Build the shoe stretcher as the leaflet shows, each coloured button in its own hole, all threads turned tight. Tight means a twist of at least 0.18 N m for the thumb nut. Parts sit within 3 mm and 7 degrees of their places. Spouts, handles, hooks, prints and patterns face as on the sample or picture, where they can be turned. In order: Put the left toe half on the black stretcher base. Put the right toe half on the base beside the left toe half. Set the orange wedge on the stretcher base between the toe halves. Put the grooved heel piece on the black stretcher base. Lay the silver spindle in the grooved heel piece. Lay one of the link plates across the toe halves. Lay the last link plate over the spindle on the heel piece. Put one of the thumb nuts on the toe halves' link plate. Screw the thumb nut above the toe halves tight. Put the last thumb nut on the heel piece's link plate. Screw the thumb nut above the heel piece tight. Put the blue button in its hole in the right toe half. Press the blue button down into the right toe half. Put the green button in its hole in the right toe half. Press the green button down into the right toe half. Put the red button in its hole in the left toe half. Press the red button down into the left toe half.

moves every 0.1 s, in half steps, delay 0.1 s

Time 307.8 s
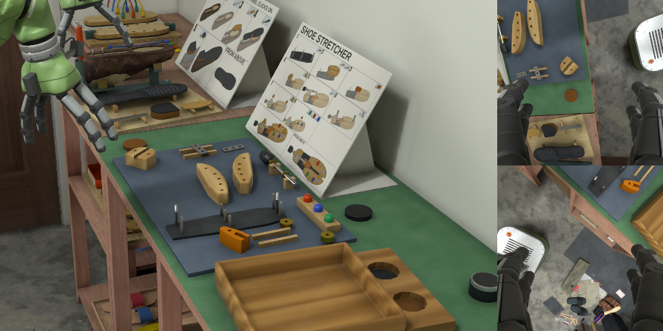C525 R423638569519597511588488455126t518426647i518574647m482574647r482426647e344616558 L415636681521597486404518478126t518574647i518426647m482426647r482574647e334603662

hold
hold
hold
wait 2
R496498498
hold
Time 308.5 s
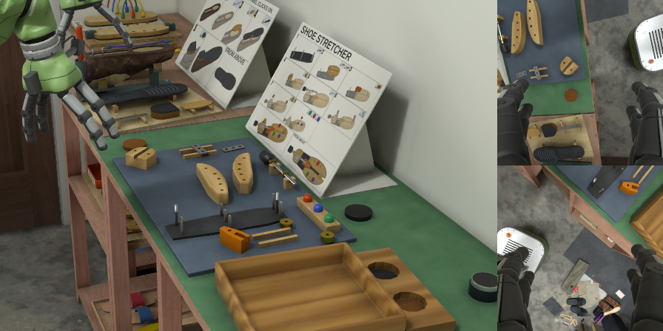C525 R423638569520597511588487455126t518426647i518574647m482574647r482426647e344616558 L415636681521597486404518478126t518574647i518426647m482426647r482574647e334602663

hold
hold
B502498499
B509493497
B517486495
B526478492
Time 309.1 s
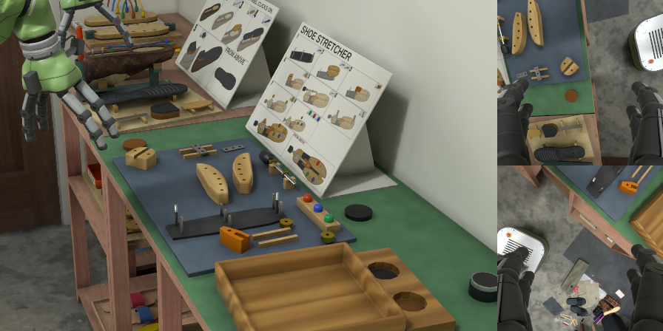C525 R424637568520597511588487454126t518426647i518574647m482574647r482426647e348616557 L417635680522597486404519479126t518574647i518426647m482426647r482574647e340602662

B533471489
B540466487
R507504496 B545462486
B549459485
B551457484
